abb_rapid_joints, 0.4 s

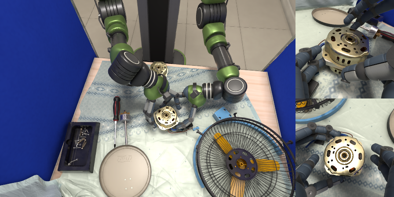R joints -22 24 83 46 -91 64, 620 105 68, 44 35 -83, 67 -74 4, 99, tips 0 -59 146, 12 57 147, -12 57 147. L joints 14 12 78 75 -103 17, 610 126 37, 61 -68 -41, -72 -69 10, 76, tips 0 48 146, 12 -51 146, -12 -38 147. Torso joints 528. Camera 851 97 641, -45 -10 -89, -14 99 -4
T_ROB_R: MoveAbsJ [-21.8,23.8,83.5,46.5,-90.7,64.1], vmax, fine, tool0;
T_ROB_R: g_MoveTo 99.2;
T_ROB_R: Set_thumb [0.0,-58.8,145.7];
T_ROB_R: Set_index [11.5,57.5,146.8];
T_ROB_R: Set_middle [-11.5,57.5,146.8];
T_ROB_L: MoveAbsJ [13.5,11.7,78.4,75.1,-102.8,16.9], vmax, fine, tool0;
T_ROB_L: g_MoveTo 76.0;
T_ROB_L: Set_thumb [0.0,48.4,145.8];
T_ROB_L: Set_index [11.5,-51.3,146.3];
T_ROB_L: Set_middle [-11.5,-38.1,146.6];
Set_torso [527.7];

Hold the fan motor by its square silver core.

T_ROB_R: g_MoveTo 99.3;
T_ROB_R: Set_thumb [0.0,-59.4,145.6];
T_ROB_R: Set_index [11.5,57.9,146.7];
T_ROB_R: Set_middle [-11.5,57.9,146.7];
T_ROB_L: MoveAbsJ [13.5,11.8,78.2,75.2,-102.9,16.9], vmax, fine, tool0;
T_ROB_L: g_MoveTo 75.5;
T_ROB_L: Set_thumb [0.0,50.6,145.8];
T_ROB_L: Set_index [11.5,-45.0,146.3];
T_ROB_L: Set_middle [-11.5,-38.9,146.2];
